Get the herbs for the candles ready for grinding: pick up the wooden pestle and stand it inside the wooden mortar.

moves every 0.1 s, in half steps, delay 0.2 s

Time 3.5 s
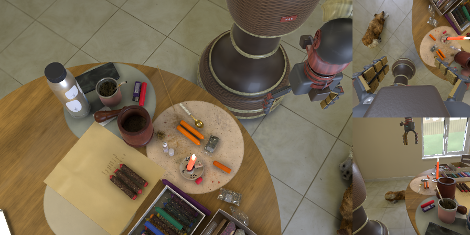C567 R570699341500600501401500484132e584583434

R500496503
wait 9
R486502511496508501460
R470508520493516501460
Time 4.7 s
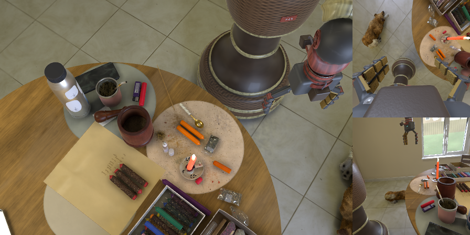C567 R570699341500600501401500484132e584583434

R450512531487524501460
R438514537483528502460
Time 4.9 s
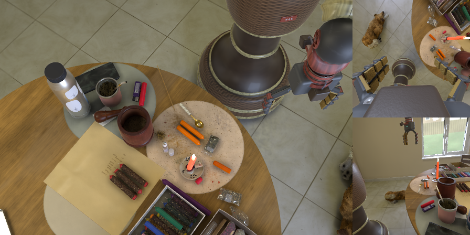C567 R569700341499600500401499486130e583583435

R431518541482532501460
R431520541482534501460
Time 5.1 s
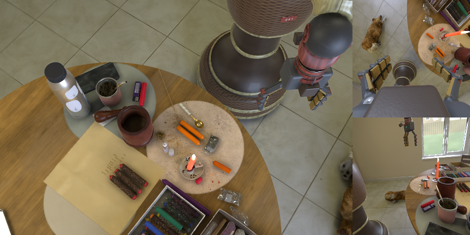C567 R564701344499600496400499493115e582581438

R430520539483534502460
R430520539482534504460
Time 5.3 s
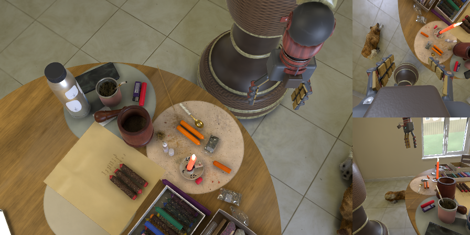C567 R557703348498599490400498505097e580579443

R430520539482534504460
R430522542482534501464
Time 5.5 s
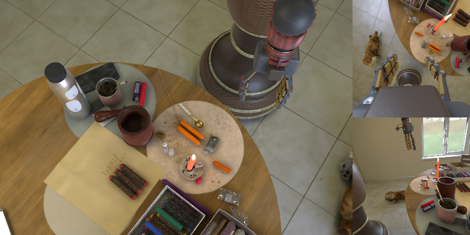C567 R550706352496599484401499517078e577578446

R431522541482534501500
R431524541480534502500
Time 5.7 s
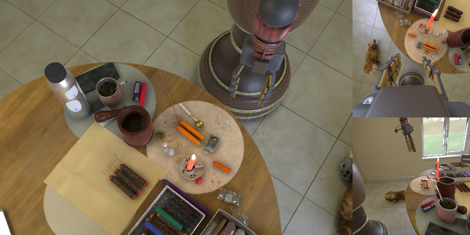C567 R543708356493597478404499529060e575577450

R431524541482534504500
R431526541482534504500
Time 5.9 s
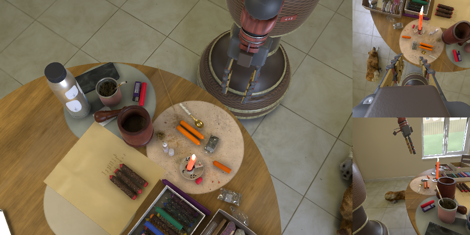C567 R535711360490596473409502540042e573577453

R431528541480534502500
R430530539480534502500
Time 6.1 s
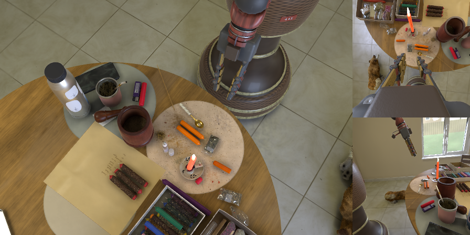C567 R528714364485593468414504551033e571577455

R430532542480534502500
R428530541480532502500
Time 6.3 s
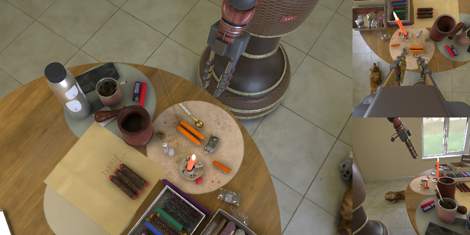C567 R521717368481591463421508560033e569578456

R428532544479532501500
R425532543479532501500
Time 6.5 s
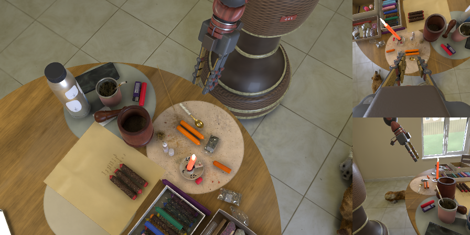C567 R514721371475588460429512569033e566579457

R425534546477530499500
R425536543477530499500
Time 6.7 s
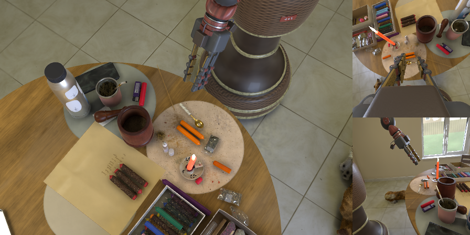C567 R507724375470585457437516576033e563581457

R428538544475530499500
R430538542475530499500
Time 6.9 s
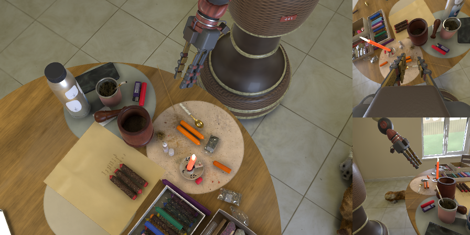C567 R500728379466582454445523581033e559584457

R430538542475530499500
R430538539475530499500
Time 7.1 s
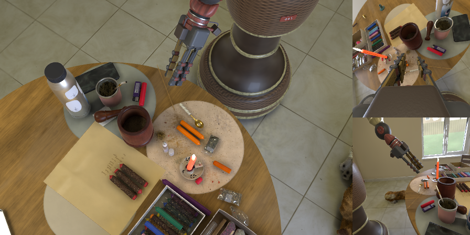C567 R492732383461578451454530584033e554587457

R433538539476528498500
R437536538476526498500
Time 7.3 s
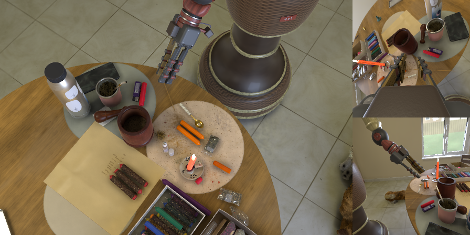C567 R485736388456573448463538585033e548591456

R445530533480522500500
R460524524484516501500
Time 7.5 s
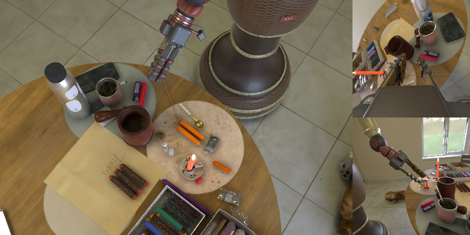C567 R478740391452569446472546584033e542596456

R477510514490510501500
hold
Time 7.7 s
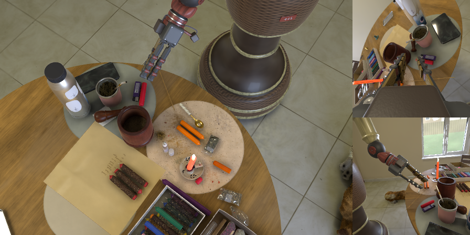C567 R472744395448566445480553583033e538601457

hold
hold
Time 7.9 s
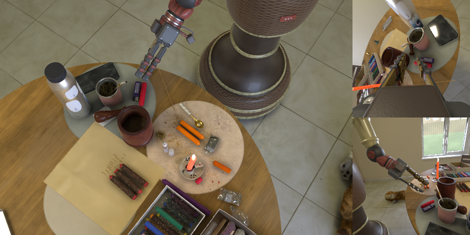C567 R469746396446563445483556581033e535604457

hold
hold
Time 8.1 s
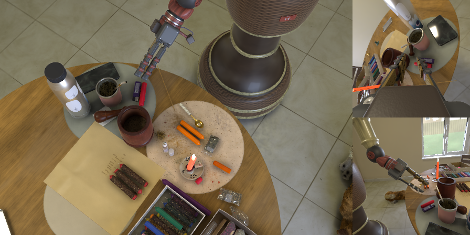C567 R469746396445563445483556581033e535604457

R501494501
hold
R503494503
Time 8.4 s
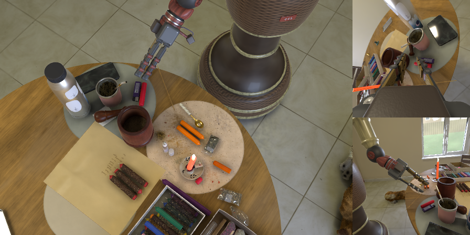C567 R469746396445563445483556581033e535604456

hold
hold
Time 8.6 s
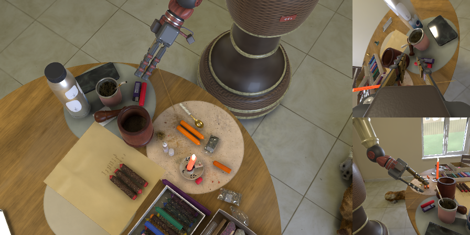C567 R469746396445563445483556581033e535604457

hold
R497502494501500501500
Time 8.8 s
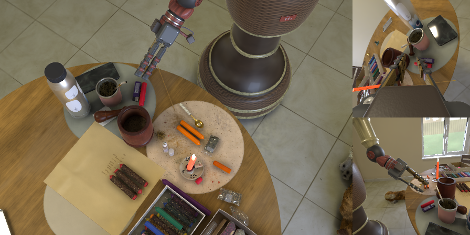C567 R469746397445563445483556581033e535604457

R493512484503502503500
R487526469503502506500
R481538460503502506500
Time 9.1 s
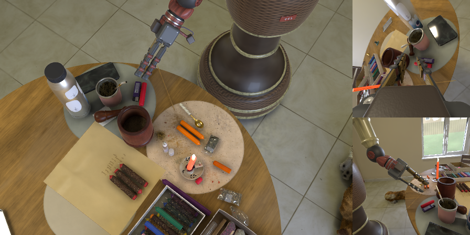C567 R469746396445563445483556581033e535604456

R469546455
R463546455503502503500
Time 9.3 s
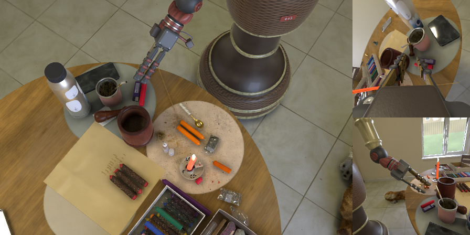C567 R467749393444563446482555582033e534607453

R459544459
R463538467
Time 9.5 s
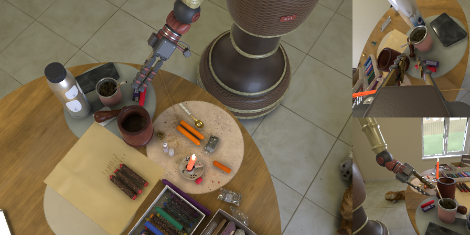C567 R464754388443563447482553583033e532612449

R471528475
R482518484
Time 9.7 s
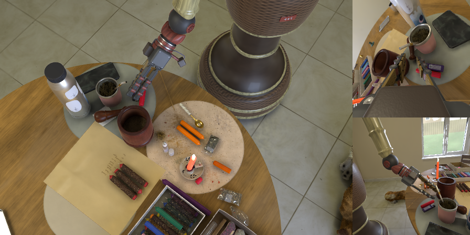C567 R460759383442563448482552583033e530618445

R493506493
hold
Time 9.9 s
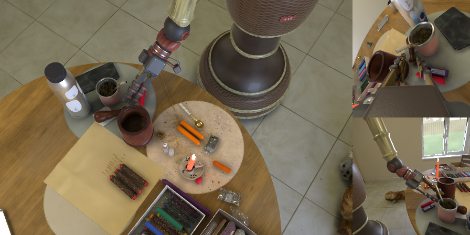C567 R456763380442563448482552583033e528623444

hold
hold
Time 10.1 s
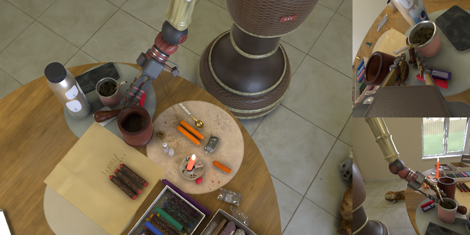C567 R455764379442563448482552583033e527624443

hold
hold
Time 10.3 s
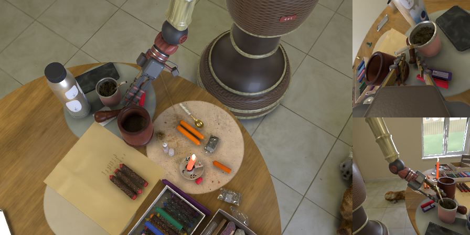C567 R455764379442563448482553583033e527624443

R496500498499500499500
R492504494499500496500
R485512490500500494500
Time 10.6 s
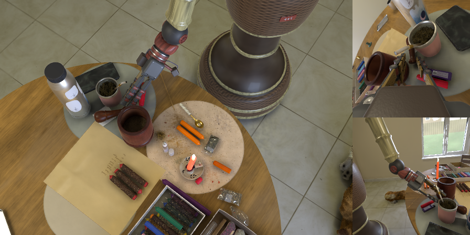C567 R455764379442563448482553583033e527624443

R479518484502500493500
R475524480
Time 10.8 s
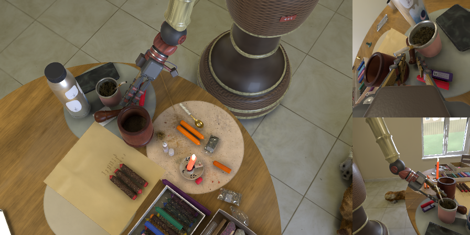C567 R454765379443563448483553583033e526625443

R476522478
R483518485
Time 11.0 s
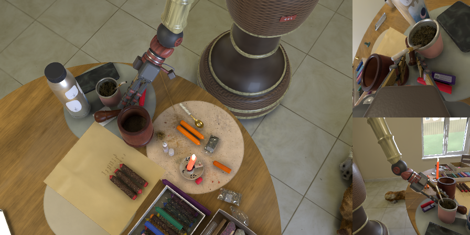C567 R452767377444565448484553583033e525627442

R492508491500500500467
R496500498
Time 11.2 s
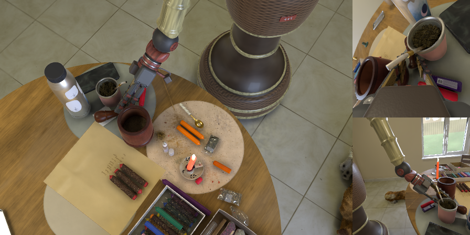C567 R449770374445566448485553584033e523631441

R499498499
hold
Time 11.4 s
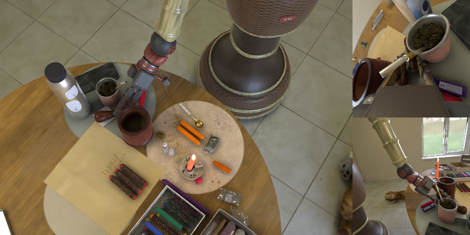C567 R448772373445566449485553584033e522632440

hold
hold
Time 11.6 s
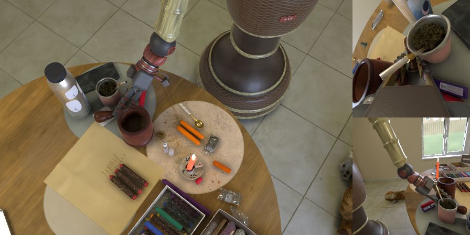C567 R448772373445566449485553584030e522633440

hold
hold
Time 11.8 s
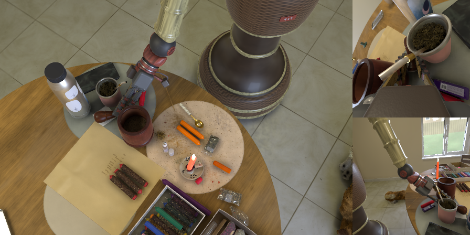C567 R448772373445566449485553584027e522633440

R507486507500496503500
R514474514498492507500
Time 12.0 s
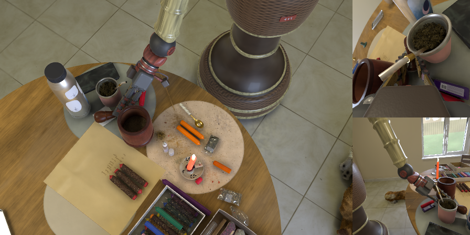C567 R448772373445566449485553584026e522633440

R521464519497486514500
R528464523498478521500
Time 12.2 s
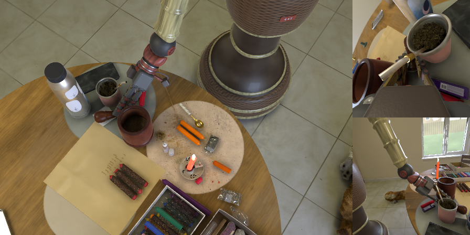C567 R448772373445566448484553584026e522632440

R536468524499474525500
R540466522497474525500
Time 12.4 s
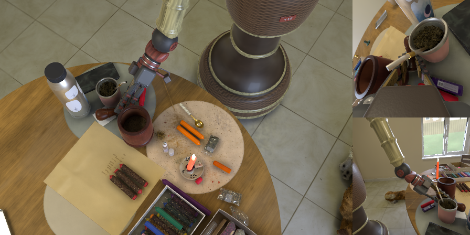C567 R450768375445563445478553582026e523630442

R546452520493482515500
R550438518491492503500
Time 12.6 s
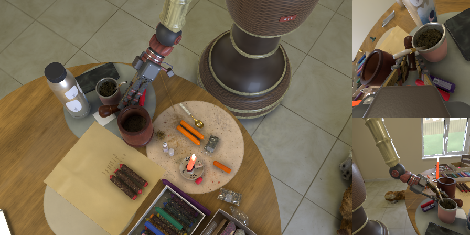C567 R453765377445558440466550580026e523628444

R541430508493508487500
R531438501498522477500
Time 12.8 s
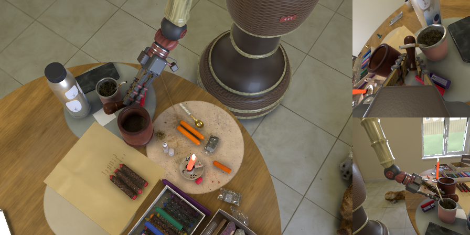C567 R458762379446553435457549576026e524626447

R517444492499530473500
R514452489501530472500
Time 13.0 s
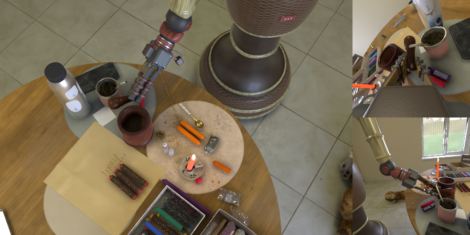C567 R463755380446553434460552575026e528620448

R510452488501530472500
R509452489501530472500
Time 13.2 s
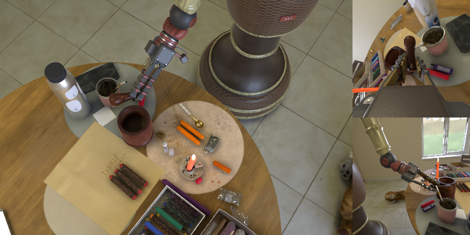C567 R465750380445558440473556579026e533613448

R509452486501530472500
R507454485499528470500
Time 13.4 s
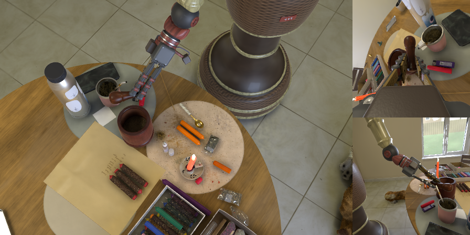C567 R465745378445564446487557581026e537607448

R506456480499524467500
R505456479498520466500
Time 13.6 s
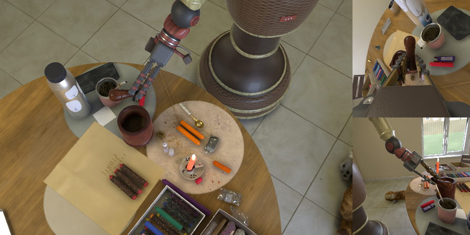C567 R466741377446569452501558582026e540602448

R502460476495516466500
R500466480495512466500
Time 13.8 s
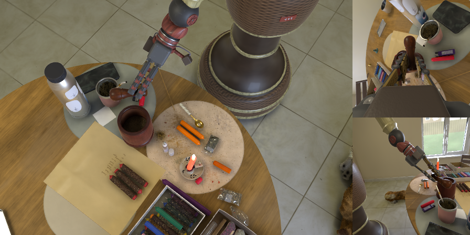C567 R467737375450575457515557581026e542598448

R498470483494510464500
R500468480491508464500
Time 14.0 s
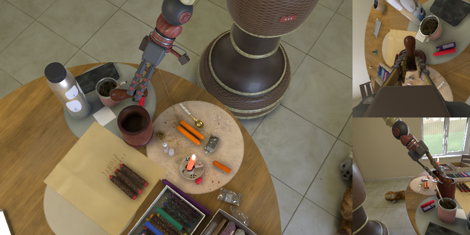C567 R467733372457580459527555579026e543596449

R499474479490508463500
R496478479490506463500
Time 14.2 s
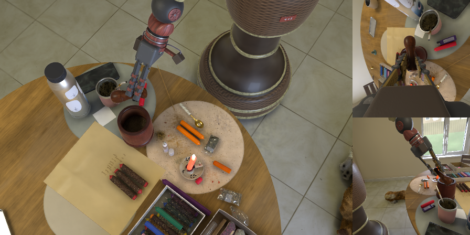C567 R467730370466585459537552577026e544598452

R495482480491504462500
R495484483491504462500
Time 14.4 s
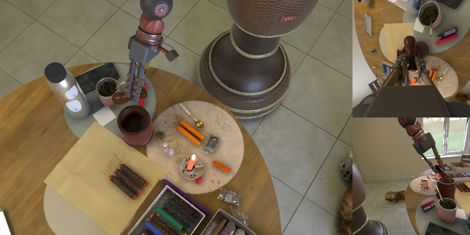C567 R466728368476587457546550574026e542600453

R495488486490506460500
R495490489488506462500
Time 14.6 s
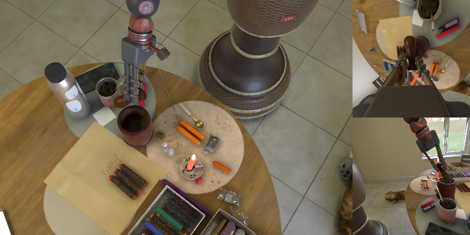C567 R466726365487588454554545571026e538602452

R493492490491506462500
R493494490492506463500
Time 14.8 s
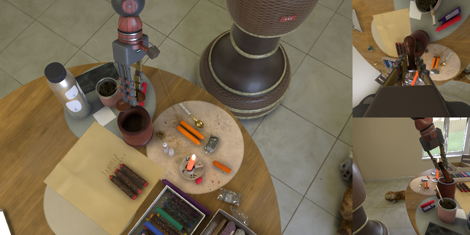C567 R465725363499588452561539569026e533605452

R493496490494506462500
R493496490492508460500
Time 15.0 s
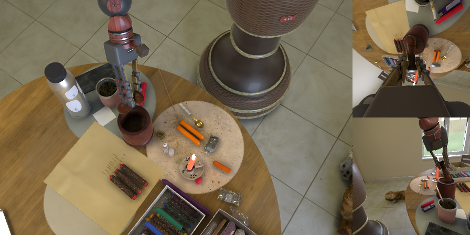C567 R465725362509585449567532566026e528608451

R493496490492508460500
R493496490494508462500
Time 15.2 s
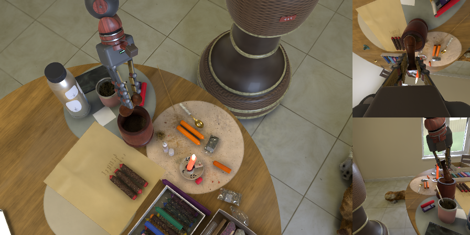C567 R464724361520582447573524564026e523613450

R493496490495506463500
R493496490497506465500
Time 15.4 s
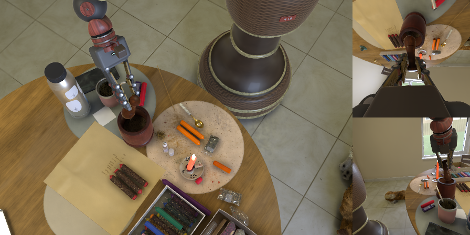C567 R463724359530578444577515562026e518618450

R495496491496506470500
R497496494498504477500
